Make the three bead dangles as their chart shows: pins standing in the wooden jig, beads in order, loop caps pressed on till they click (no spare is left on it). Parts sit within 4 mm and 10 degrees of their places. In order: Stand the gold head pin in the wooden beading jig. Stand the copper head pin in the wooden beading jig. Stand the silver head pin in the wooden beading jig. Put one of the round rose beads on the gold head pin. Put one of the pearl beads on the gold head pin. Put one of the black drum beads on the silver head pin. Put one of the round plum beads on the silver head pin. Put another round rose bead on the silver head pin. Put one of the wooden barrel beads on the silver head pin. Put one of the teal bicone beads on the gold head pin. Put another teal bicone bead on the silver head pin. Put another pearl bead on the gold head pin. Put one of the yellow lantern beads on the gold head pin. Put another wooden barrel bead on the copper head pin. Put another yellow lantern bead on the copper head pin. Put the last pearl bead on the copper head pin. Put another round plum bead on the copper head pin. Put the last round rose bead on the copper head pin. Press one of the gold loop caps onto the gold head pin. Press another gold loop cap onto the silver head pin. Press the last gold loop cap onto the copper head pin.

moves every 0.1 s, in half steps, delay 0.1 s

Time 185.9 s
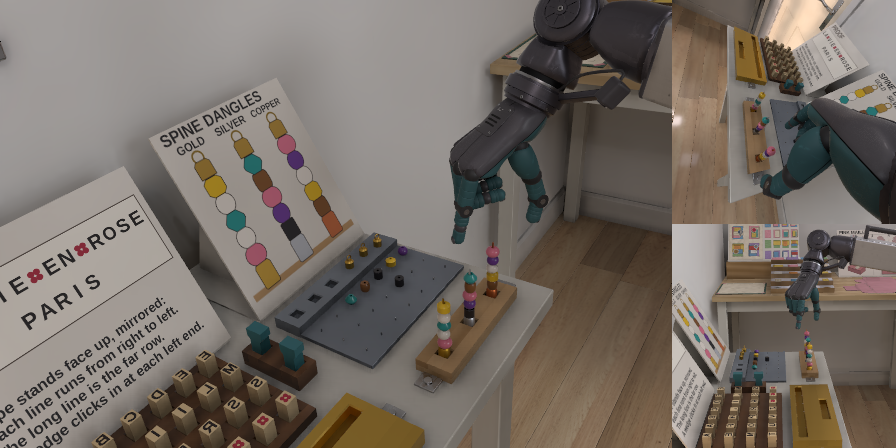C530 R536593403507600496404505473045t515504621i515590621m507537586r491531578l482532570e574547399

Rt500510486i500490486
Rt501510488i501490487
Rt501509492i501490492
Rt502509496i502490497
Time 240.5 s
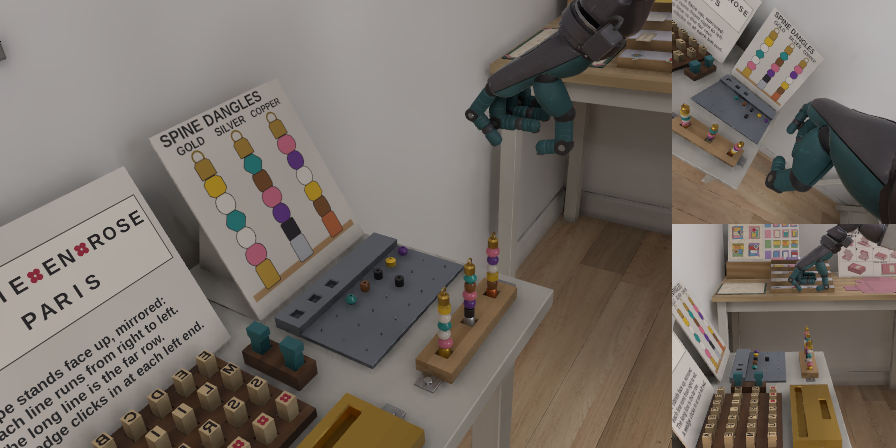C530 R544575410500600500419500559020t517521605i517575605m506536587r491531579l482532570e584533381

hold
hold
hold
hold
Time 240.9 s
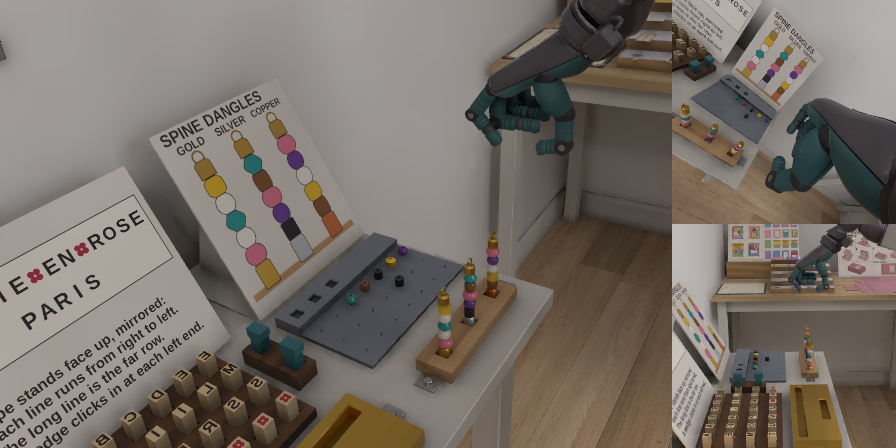C530 R544575410500600500419500559020t517521605i517575605m506536587r491531579l482532570e584533381

done
